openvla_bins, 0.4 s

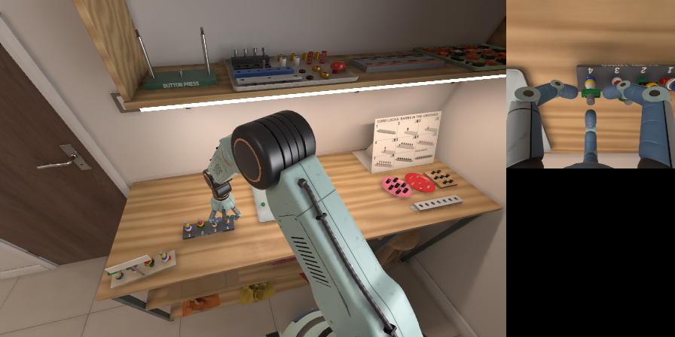R -115 200 782, 0 71 71, -95 -23 22, 40, tips 0 -28 133, 24 14 133, -24 14 132. Base. Camera 774, 0 -71 -71

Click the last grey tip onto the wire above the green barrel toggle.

119 104 102 127 127 127 73 128 128 128 128 128 128 128 128 128 128 128 128
